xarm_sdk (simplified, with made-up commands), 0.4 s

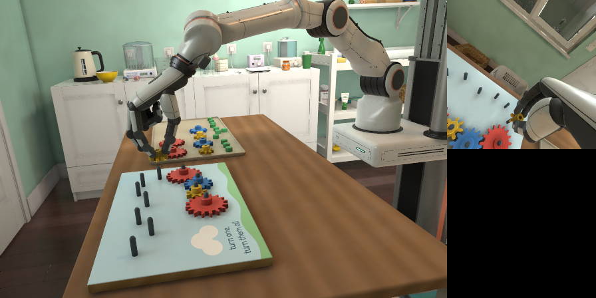R 846 287 100, -1 -1 -100, 100 1 -1, 14, tips 21 48 176, 33 81 178, 9 85 178, -14 61 80, -31 59 72. Base. Camera 813 1089 348, -15 -94 -31, -98 18 -5
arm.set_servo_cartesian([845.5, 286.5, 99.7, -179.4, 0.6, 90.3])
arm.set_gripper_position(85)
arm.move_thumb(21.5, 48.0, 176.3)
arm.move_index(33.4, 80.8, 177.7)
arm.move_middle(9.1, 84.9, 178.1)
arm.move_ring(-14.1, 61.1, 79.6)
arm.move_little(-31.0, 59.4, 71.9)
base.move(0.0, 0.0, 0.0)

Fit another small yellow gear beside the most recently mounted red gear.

arm.set_servo_cartesian([847.2, 291.5, 93.2, -179.7, 0.2, 90.2])
arm.set_gripper_position(3)
arm.move_thumb(20.4, 57.0, 173.3)
arm.move_index(33.4, 79.8, 176.7)
arm.move_middle(8.1, 79.0, 175.1)
arm.move_ring(-14.3, 61.5, 79.4)
arm.move_little(-30.3, 59.1, 72.2)
